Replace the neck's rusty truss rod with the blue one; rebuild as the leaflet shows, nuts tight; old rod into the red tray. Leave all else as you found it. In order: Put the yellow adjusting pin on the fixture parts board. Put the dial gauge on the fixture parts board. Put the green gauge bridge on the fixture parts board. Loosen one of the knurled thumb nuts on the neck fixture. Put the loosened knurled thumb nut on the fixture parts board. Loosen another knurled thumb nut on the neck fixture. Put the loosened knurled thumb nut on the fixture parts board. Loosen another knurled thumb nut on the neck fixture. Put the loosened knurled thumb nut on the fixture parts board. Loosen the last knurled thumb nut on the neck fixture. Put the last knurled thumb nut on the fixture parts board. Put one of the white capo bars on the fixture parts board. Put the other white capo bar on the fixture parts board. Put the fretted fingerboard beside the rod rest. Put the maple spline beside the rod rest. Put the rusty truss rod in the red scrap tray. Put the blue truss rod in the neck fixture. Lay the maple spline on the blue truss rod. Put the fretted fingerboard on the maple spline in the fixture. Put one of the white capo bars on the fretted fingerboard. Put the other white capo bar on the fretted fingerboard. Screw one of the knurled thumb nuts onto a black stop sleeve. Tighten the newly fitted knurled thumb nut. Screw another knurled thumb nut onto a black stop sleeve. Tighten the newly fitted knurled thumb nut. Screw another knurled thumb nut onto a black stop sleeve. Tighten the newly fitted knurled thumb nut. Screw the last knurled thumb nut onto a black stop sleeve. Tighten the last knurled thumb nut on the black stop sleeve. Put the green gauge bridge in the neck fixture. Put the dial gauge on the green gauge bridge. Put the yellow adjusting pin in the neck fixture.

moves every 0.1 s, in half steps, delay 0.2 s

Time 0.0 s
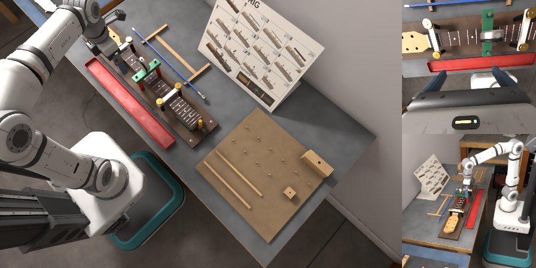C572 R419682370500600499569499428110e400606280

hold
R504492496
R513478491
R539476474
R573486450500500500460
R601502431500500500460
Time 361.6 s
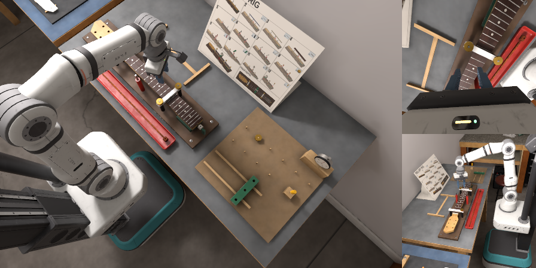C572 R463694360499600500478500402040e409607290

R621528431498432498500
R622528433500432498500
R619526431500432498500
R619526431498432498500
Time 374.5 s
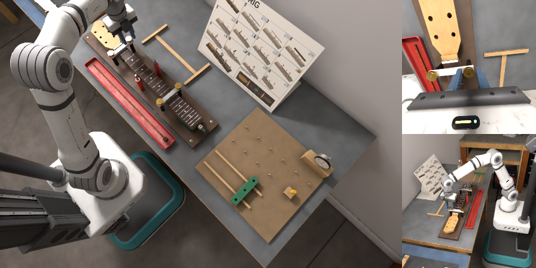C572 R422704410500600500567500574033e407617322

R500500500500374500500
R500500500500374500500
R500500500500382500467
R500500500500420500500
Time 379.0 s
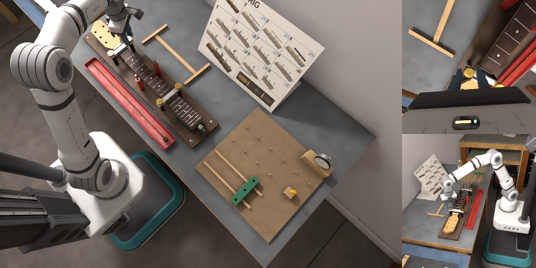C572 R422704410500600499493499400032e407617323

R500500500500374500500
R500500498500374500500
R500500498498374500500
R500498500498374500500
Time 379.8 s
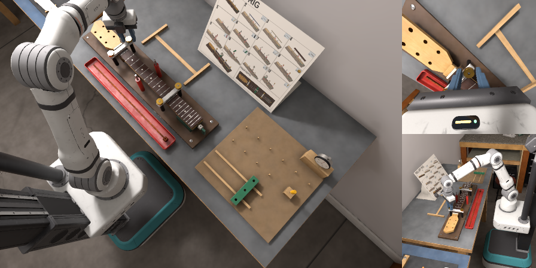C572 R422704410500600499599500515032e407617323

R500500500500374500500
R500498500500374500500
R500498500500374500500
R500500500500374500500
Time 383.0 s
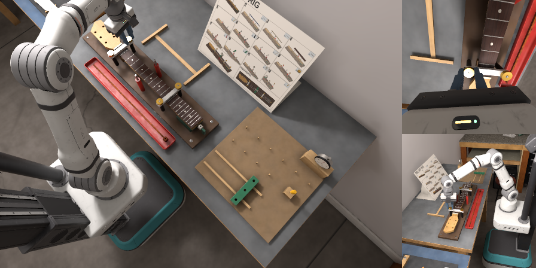C572 R422704410500600499435499424024e407617323

R500500500500580500508
R500500500500526500500
R500500500500458500500
R500500500500406500500
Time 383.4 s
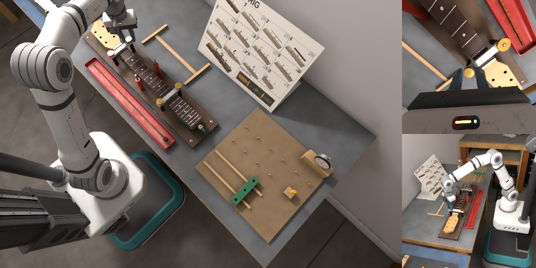C572 R422704410500600500400500492032e407617323

R500500500500378500500
R500500500500374500500
R500498500500374500500
R500498498500374500500
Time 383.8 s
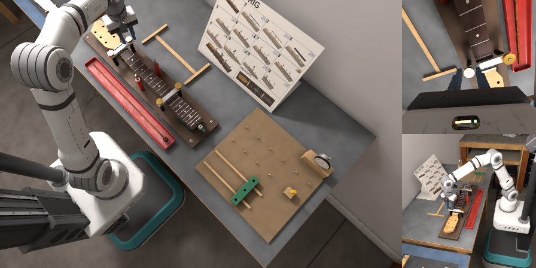C572 R422704410500600499418500443032e407617323

R500500498500372500500
R500500500500372500500
R500500500500374500500
R500500500500374500500
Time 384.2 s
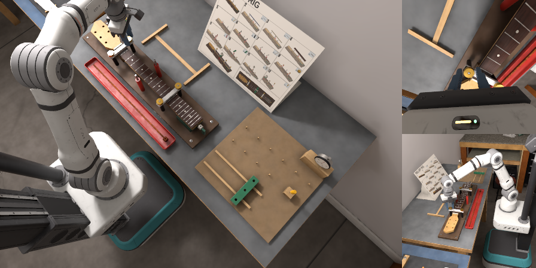C572 R422704410500600499493499400032e407617323

R500500500500374500500
R500500500500374500500
R500500500500374500500
R500498500500374500500
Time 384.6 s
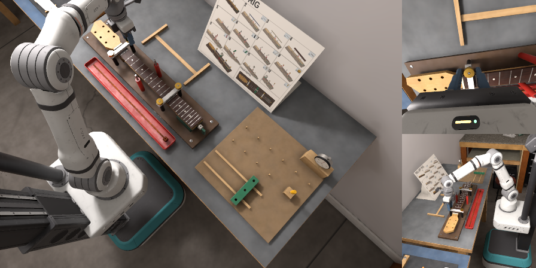C572 R422704410500600499574500432032e407617323

R500498500500374500500
R500500500500372500500
R500500500500372500500
R500500500500374500500
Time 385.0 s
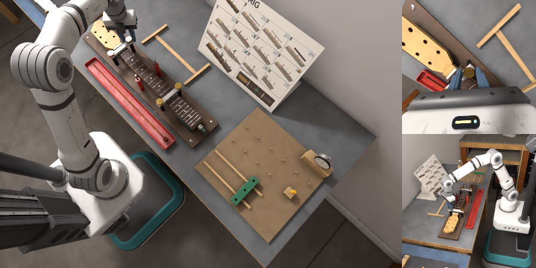C572 R422704410500600499599500515032e407617323

R500500500500374500500
R500500500500374500500
R500500500500374500500
R500500498500374500500
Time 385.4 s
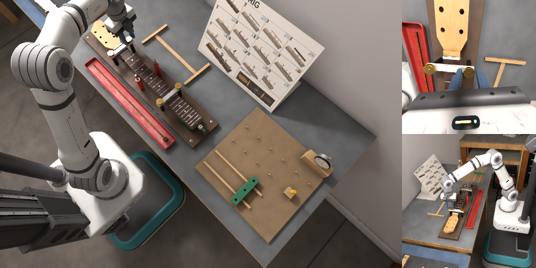C572 R422704410500600499550501587032e407617323

R500500498502374500500
R500498500502382500468
R500498500500420500500
R500500500500464500500
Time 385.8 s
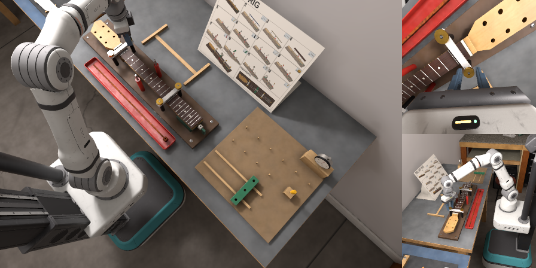C572 R422705410500600499463501593032e407617323

R500500500
hold
hold
hold
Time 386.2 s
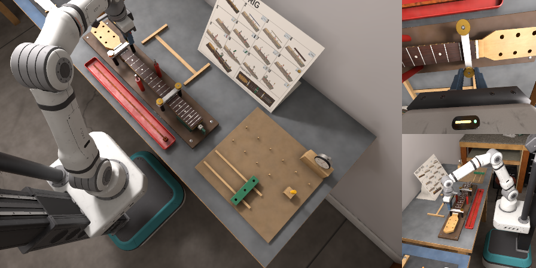C572 R422704410500600499432501574024e407617323

hold
R500500500500550500500
R500500500500600500500
R500500500500624500500
R500500500500626500500
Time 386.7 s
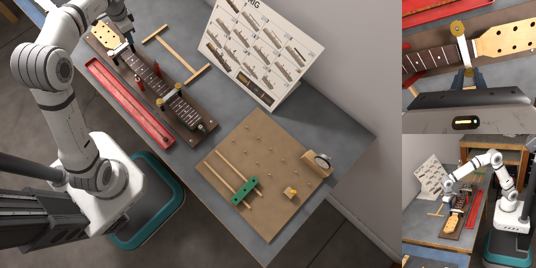C572 R422704410500600499451501587024e407617323

R500500500500626500500
R500500500500626500500
R500500500500628500500
R500500500500628500500
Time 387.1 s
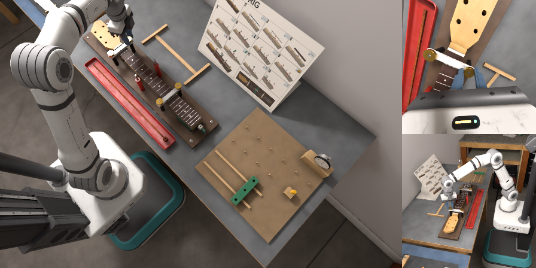C572 R422704410500600499536501593024e407617323

R500500500500626500500
R500500500500626500500
R500500500500626500500
R500500502500626500500
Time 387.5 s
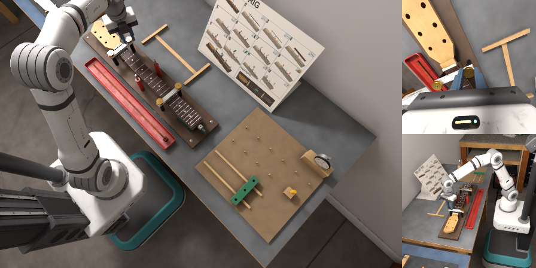C572 R422704410500600499596500529024e407617323

R500500502500626500500
R500500502500628500500
R500500502500628500500
R500500500500626500500
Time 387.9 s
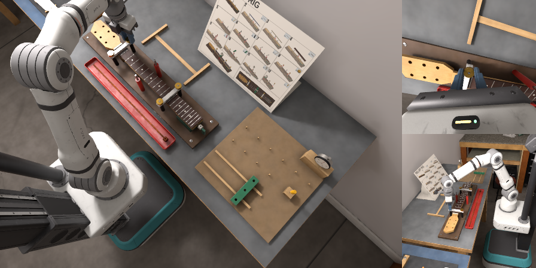C572 R422704410500600499583499444024e407617323

R500500500500626500500
R500500500500626500500
R500500500500628500500
R500500500500628500500
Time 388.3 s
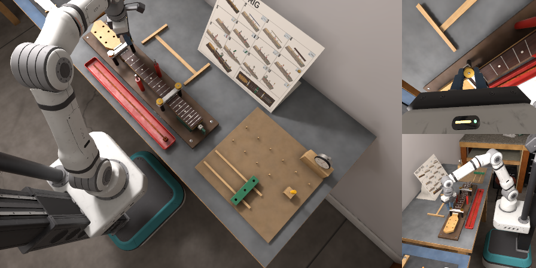C572 R422704410500600499508499400024e407617323

R500500500500626500500
R500500500500626500500
R500500500500626500500
R500500500500620500510
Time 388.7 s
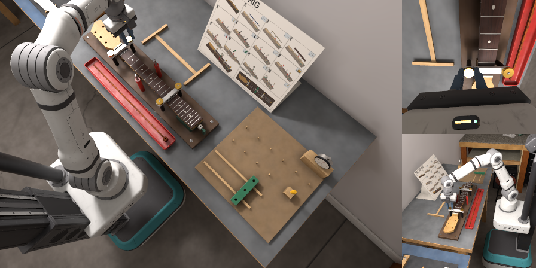C572 R422705410500600499427500432024e407617323

R500500500500580500508
R500500500500526500500
R500500500500458500500
R500500500500406500500
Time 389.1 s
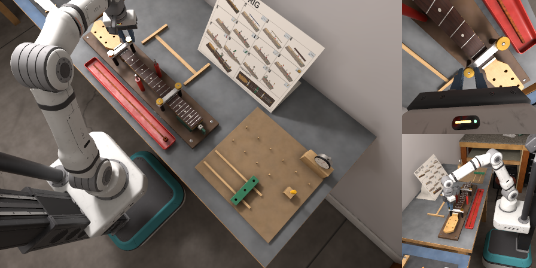C572 R422705410500600499400500494029e407617323

R500500500500378500500
R500500500500374500500
R500498500500374500500
R500498500500374500500
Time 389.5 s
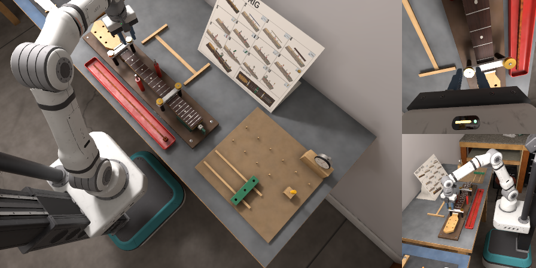C572 R422705410500600499425500434032e407617323

R500500500500372500500
R500500500500372500500
R500500500500374500500
R500500500500374500500
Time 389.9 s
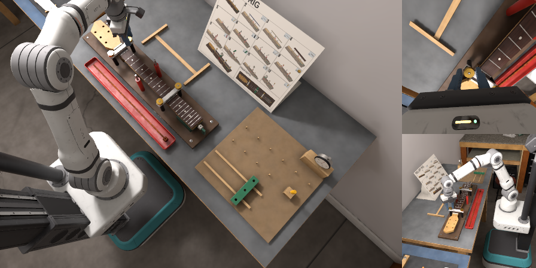C572 R422705410500600499505499400032e407617323

R500500500500374500500
R500500500500374500500
R500500498500374500500
R500498498500374500500
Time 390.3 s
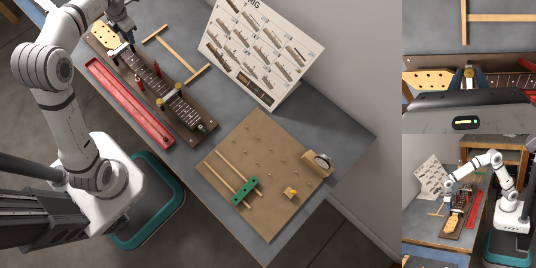C572 R422705410500600500581500441032e407617323

R500498500500374500500
R500500500500372500500
R500500500500372498500
R500500500500374498500
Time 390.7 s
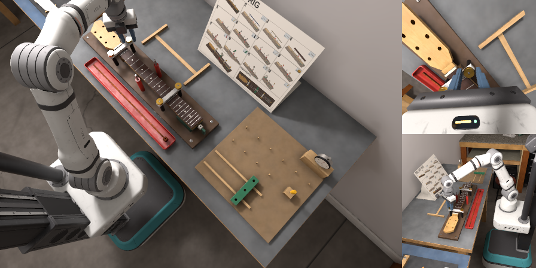C572 R422704410500600499597500526032e407617323

R500498500500374500500
R500500500500374500500
R500500500500374500500
R500500500500374500500
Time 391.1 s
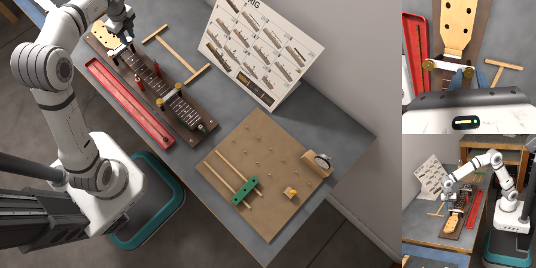C572 R422705410500600499539501592032e407617323

R500500500500374500500
R500500500500374500500
R500500500500372500500
R500500500500380500468
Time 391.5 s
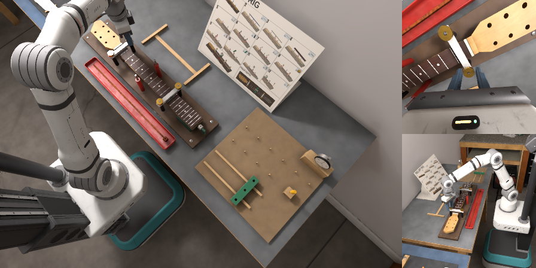C572 R422705410500600499453501588032e407617323

R500500500500422500500
R500498500500474500500
R500498500500542500500
R500498500500594500500
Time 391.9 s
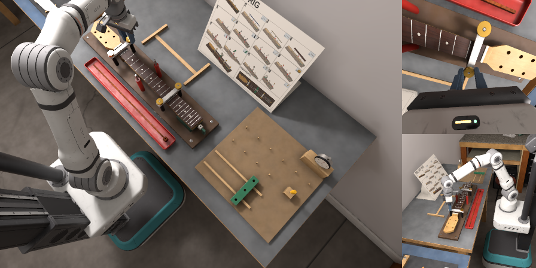C572 R422705410500600499408501539025e407617323

R500498500500622500500
R500498500500626500500
R498498500500626500500
R498498500500626500500
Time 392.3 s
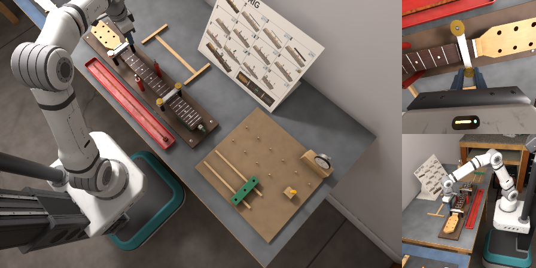C572 R422705410500600499450501587024e407617323

R498498500500628500500
R498498500500628500500
R498498500500626500500
R498498502500626500500
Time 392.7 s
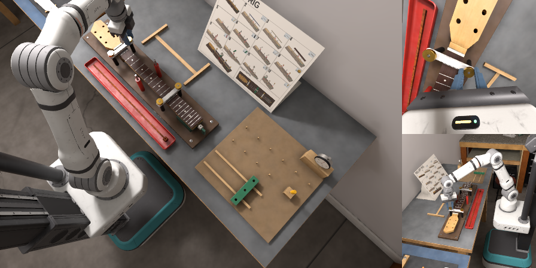C572 R422705410500600499537501593024e407617323

R498498502500626500500
R500498502500626500500
R500498502500626500500
R500498502500628500500
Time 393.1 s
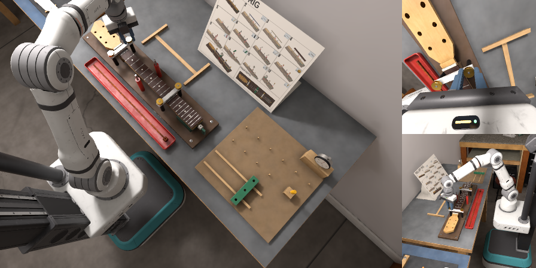C572 R422705410500600499596500529024e407617323

R500498502500628500500
R500498502500626500500
R500498502500626500500
R500498502500626500500
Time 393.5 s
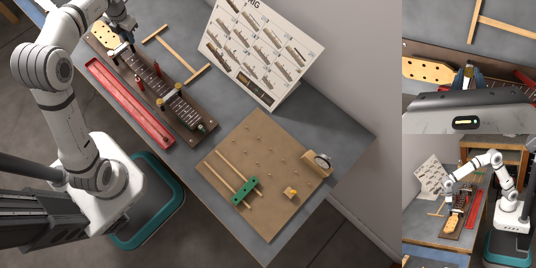C572 R422705410500600499582500443024e407617323

R502498502500628500500
R502498502500628500500
R500498500500628500500
R500498500500630500500
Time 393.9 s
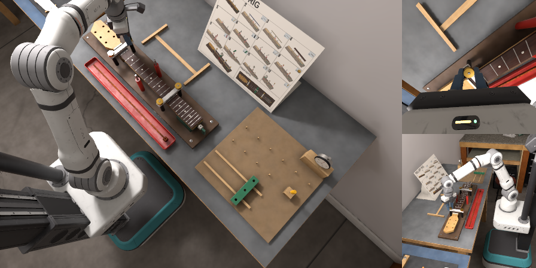C572 R422705410500600499509499400024e407617323

R500500500500630500500
R500500500500630500500
R500500500500630500500
R500500502500620498500
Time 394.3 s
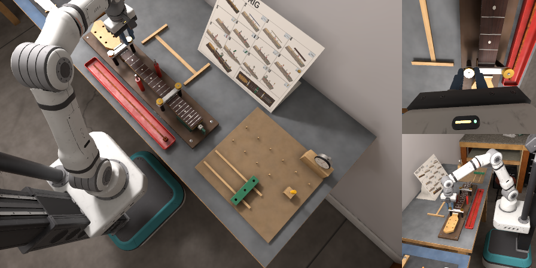C572 R422705410500600499427499431025e407617323

R500500500500580500500
hold
R500500500500508500500
hold
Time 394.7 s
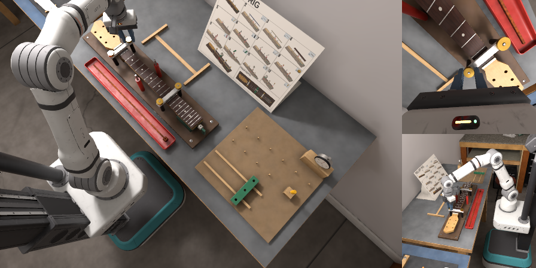C572 R422705410500600499400500492025e407617323

hold
R500500500500502500512
hold
R500498500
hold
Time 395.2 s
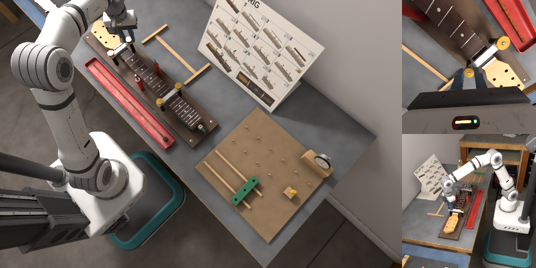C572 R422705410500600499400500493027e407617323

hold
hold
R500484498
R502468496500498500500
R514456480500492500500
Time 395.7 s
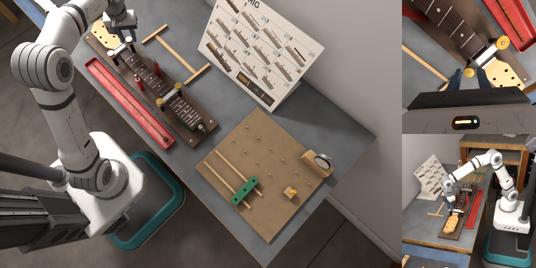C572 R422705410500600499400500493036e407617323

R530456459500482500500
R553462430500470500500
R568470406500460500507
R577480395500454500500
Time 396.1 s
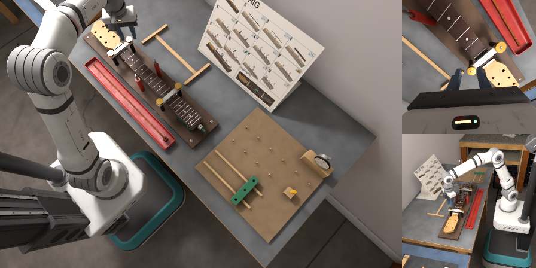C572 R425697406500600499401500487036e408615318

R579484393500452500500
R579490391498452498500
R581496391498452498500
R581504391500452498500
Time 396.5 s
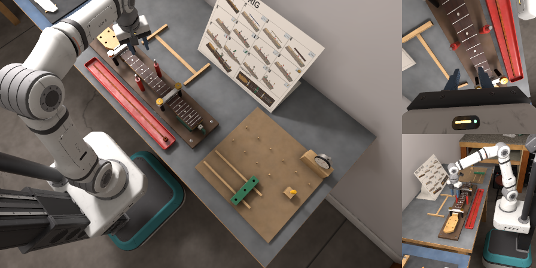C572 R440692386499600500409500458043e409609302

R581512393500452500500
R581516391498452500500
R581518393498452498500
R581518393498452498500
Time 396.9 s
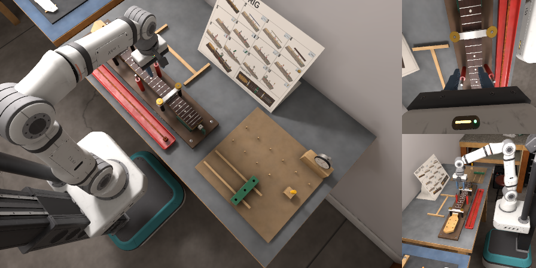C572 R456693364499600500429500430043e407607289

R581518391498452498500
R581520391498452498500
R581520393498452498500
R581520393498452500500
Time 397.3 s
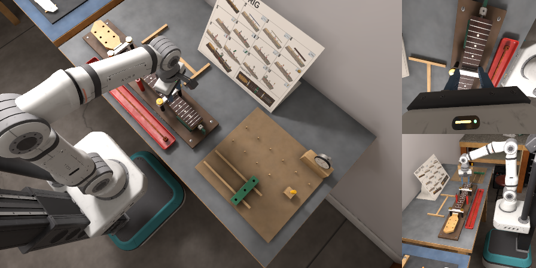C572 R472696342499600500456500410043e407606284

R583520393498452500500
R583520391500452498500
R581520391500452498500
R581520391498452498500
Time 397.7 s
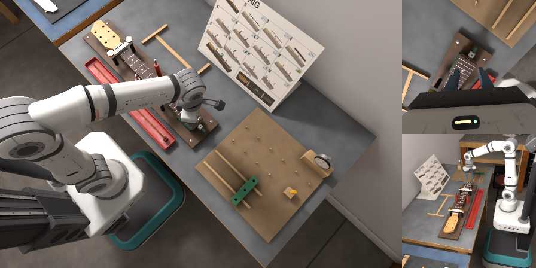C572 R489700320499600500489500401043e411607283

R583520393498452498500
R583520391498452498500
R583520391498454498500
R583520391498454498500
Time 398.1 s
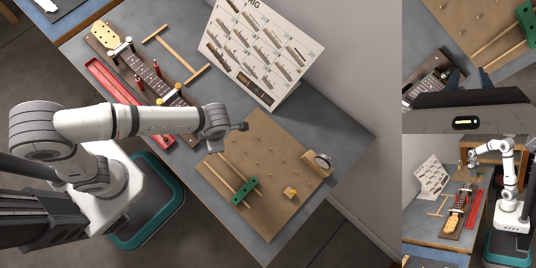C572 R505704299499600501523501403043e421608282

R581520393498452498500
R576524399498456500500
R567530412498462500500
R546532441500474498500
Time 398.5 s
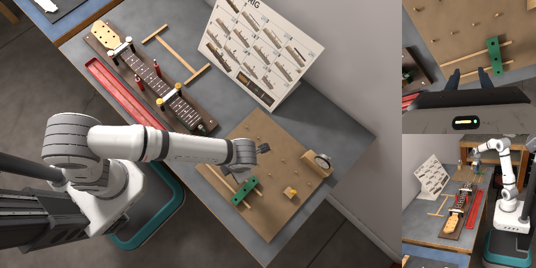C572 R521708277499600500553501415043e436613277

R525530469500486498500
R509518489
hold
hold
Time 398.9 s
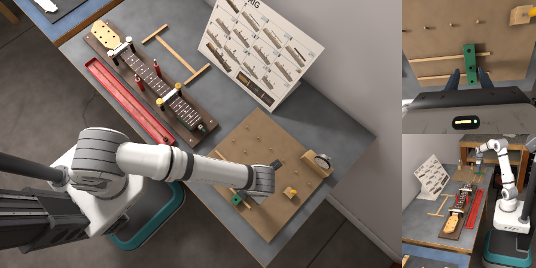C572 R531714264499600501569501428043e446618272

hold
R502510500
R500522500
R500528500
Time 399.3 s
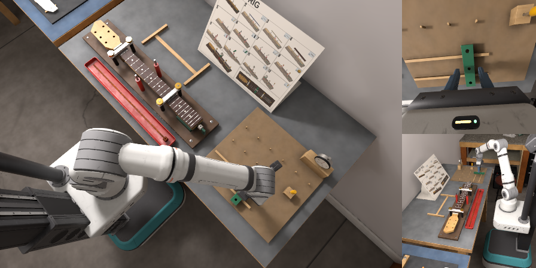C572 R531715263499600500569501428043e447618272

R500524500
R500518500
R500512500
hold
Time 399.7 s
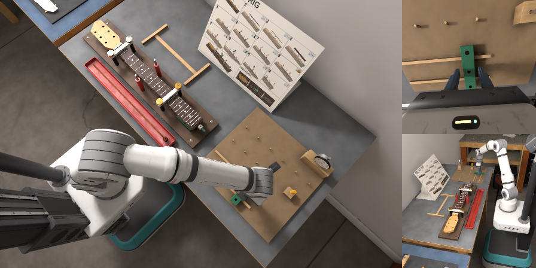C572 R531720263499600500569501428043e449619272

hold
R500500500500500500460
R500500500500500500460
R500500500500500500460
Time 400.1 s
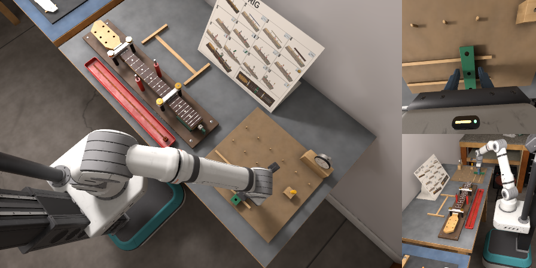C572 R531721263499600500569501428043e450619272

R500500500500500500462
hold
hold
hold
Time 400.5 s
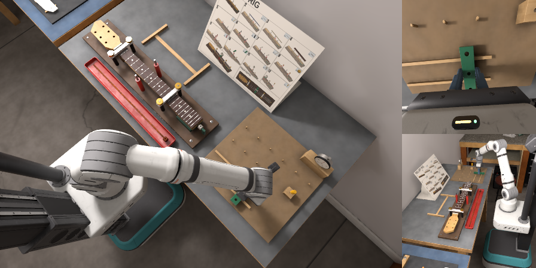C572 R531721263499600500569501428027e450619272

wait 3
R498484502
R491470511
R470456537
R445456566
R425458590
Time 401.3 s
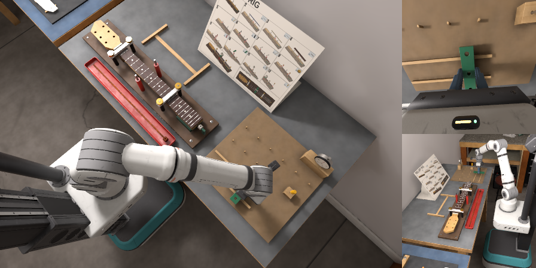C572 R530718265499600500569501428027e448618272

R416466601
R413472608
R413472610
R413470608
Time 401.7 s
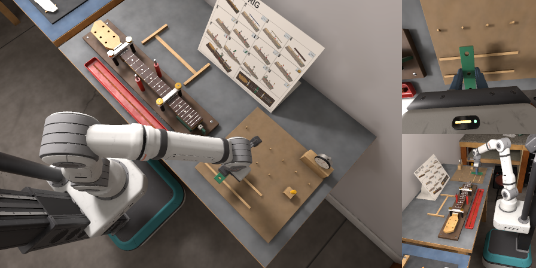C572 R515710283500600499569500428027e433612278

R413470608
R411472608
R411472610
R411472608
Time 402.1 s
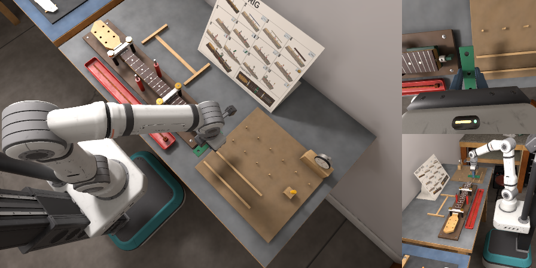C572 R497704305500600499569499428027e417608282

R413472608
R413472608
R413472610
R413470610
